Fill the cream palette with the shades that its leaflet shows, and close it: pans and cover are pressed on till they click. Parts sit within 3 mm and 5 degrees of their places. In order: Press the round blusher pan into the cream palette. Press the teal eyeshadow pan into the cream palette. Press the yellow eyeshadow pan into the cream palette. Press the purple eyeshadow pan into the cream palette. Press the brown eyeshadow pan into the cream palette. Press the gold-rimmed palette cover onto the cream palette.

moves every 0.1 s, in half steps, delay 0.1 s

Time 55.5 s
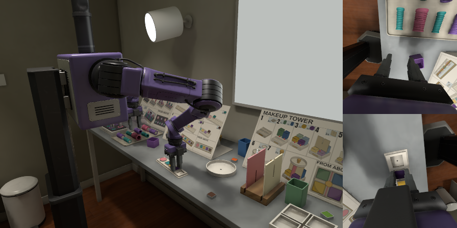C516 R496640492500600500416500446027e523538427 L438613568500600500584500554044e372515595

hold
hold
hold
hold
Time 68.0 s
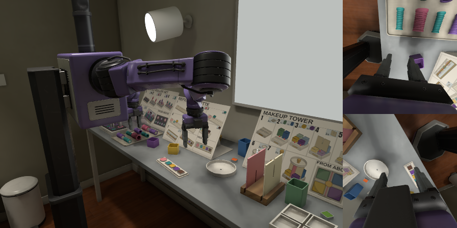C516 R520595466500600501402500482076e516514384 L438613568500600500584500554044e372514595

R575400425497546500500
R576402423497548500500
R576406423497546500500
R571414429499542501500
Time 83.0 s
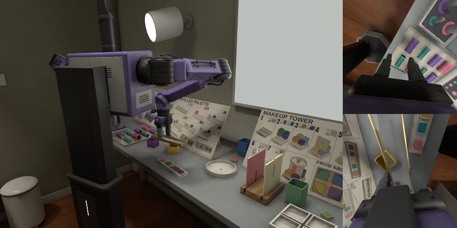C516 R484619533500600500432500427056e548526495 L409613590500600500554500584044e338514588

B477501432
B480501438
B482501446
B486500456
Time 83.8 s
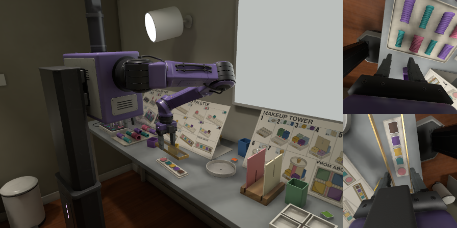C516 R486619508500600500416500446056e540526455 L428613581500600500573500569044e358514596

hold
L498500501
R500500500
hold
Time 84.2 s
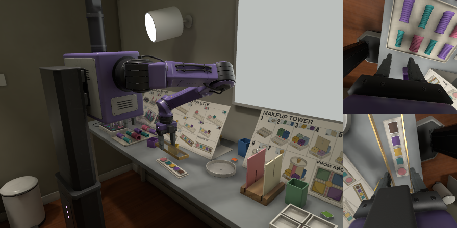C516 R486619508500600500416500446056e540526455 L428613581500600500573500569044e358515596

L500500500
hold
hold
hold
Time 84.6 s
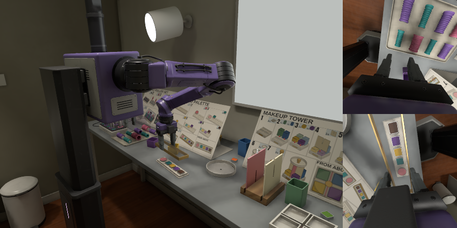C516 R487619508500600500416500446056e540526455 L428613581500600500573500568044e358515596

hold
R499528498
R500558497
R500582497
R500588497
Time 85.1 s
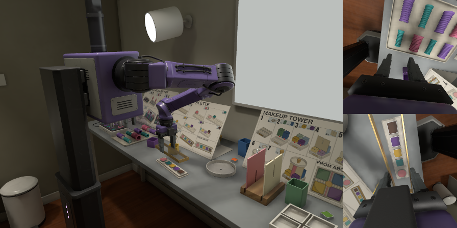C516 R487625508500600499416499446056e539530456 L428613581500600500573500568044e358515596

R500576497
R500560497
R499536498
hold
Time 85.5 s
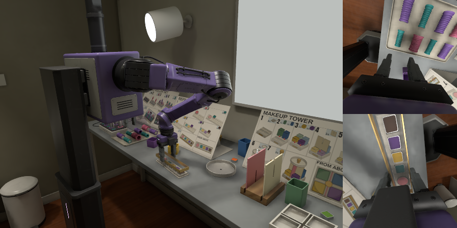C516 R487635508500600499416499446056e538535458 L428613581500600500573500568044e358515596

R500506500
hold
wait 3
R499504498500502500500
R497508500
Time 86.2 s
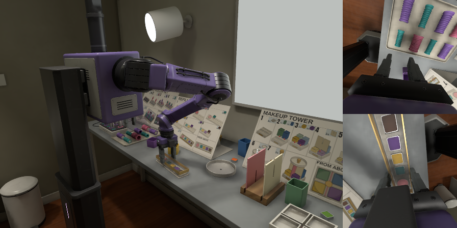C516 R487637507500600500416500446056e537537458 L428613581500600500573500568044e358515596

R497512500
R498512501500502500500
R500512500
R500512500
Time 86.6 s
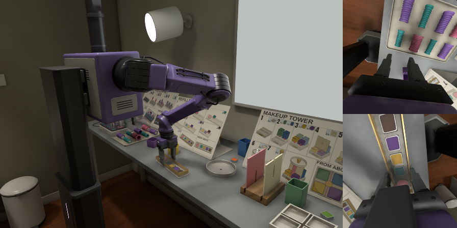C516 R486638507500600500415500447056e537538458 L428613581500600500573500568044e358515596

R502512499
R500514500
R500516500
R499520498
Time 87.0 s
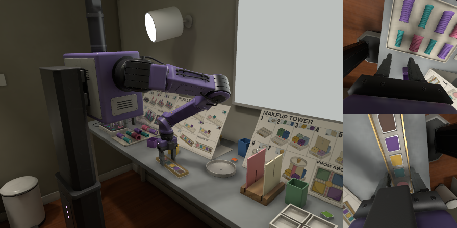C516 R486640508500600500415500447056e536539459 L428613581500600500573500568044e358515596

R499526498501500502500
R499528498
R499528498
hold
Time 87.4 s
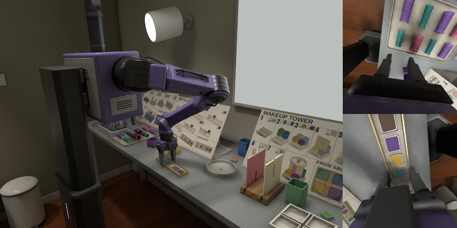C516 R486640507501600500415501447056e536539459 L428613581500600500573500568044e358515596

hold
hold
R500514497
R500502497
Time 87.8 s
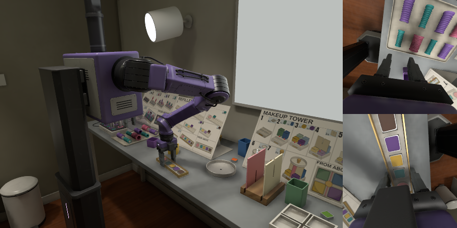C516 R486641508501600501416501446056e536539459 L428613581500600500573500568044e358515596

R500496497
R500490497
R500488497
hold
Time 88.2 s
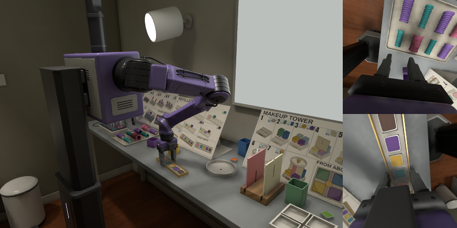C516 R486640507500600500415500447055e537539458 L428613581500600500573500568044e358515596

hold
hold
hold
hold
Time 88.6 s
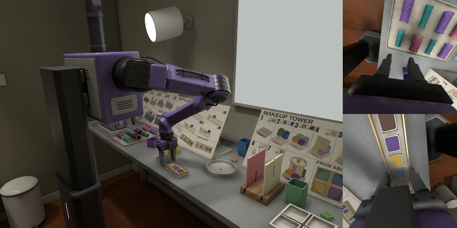C516 R486639507500600500415500447055e537538458 L428613581500600500573500568044e358515596

hold
R500506500
R500512500
hold
R500508500500500500521
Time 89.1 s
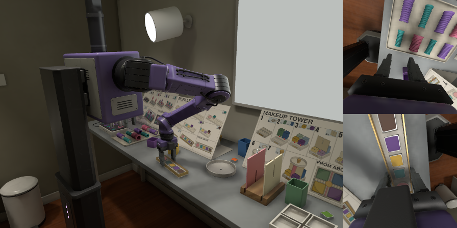C516 R486640507500600500415500447055e537539458 L428613581500600500573500568044e358515596

hold
hold
hold
R500494500
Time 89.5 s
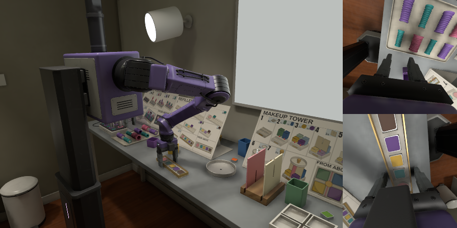C516 R486641507500600500415500447076e537539458 L428613581500600500573500568044e358515596

R500468500
R500436500
R500406500e516450481
R500388500
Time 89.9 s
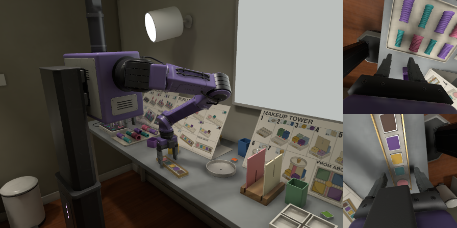C516 R486636507500600500415500447076e537537458 L428613581500600500573500568044e358515596

R500390500
R499402498
R499424498
R499446498
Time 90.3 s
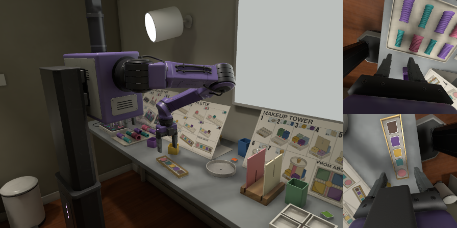C516 R486620507500600501415500447076e540528454 L428613581500600500573500568044e358515596

R500468500
hold
hold
hold
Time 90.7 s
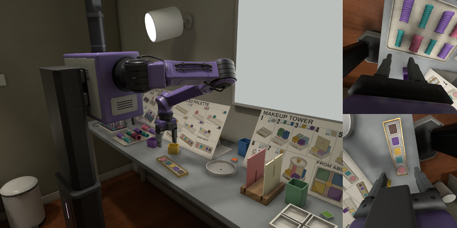C516 R486614507500600500415500447076e540524453 L428613581500600500573500568044e358515596

hold
hold
hold
hold
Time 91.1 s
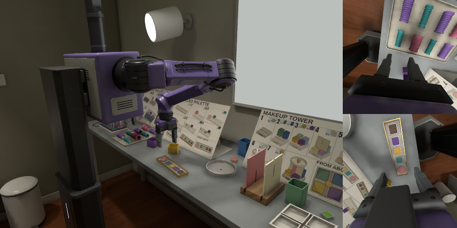C516 R486614507500600500415500447076e540524453 L428613581500600500573500568044e358515596

hold
hold
hold
hold
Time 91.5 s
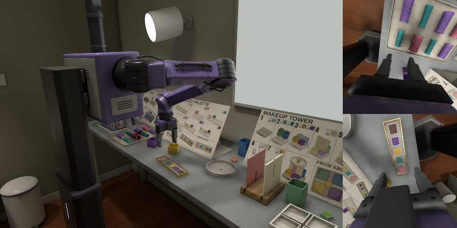C516 R486614507500600500415500447076e540524453 L428613581500600500573500568044e358515596

done
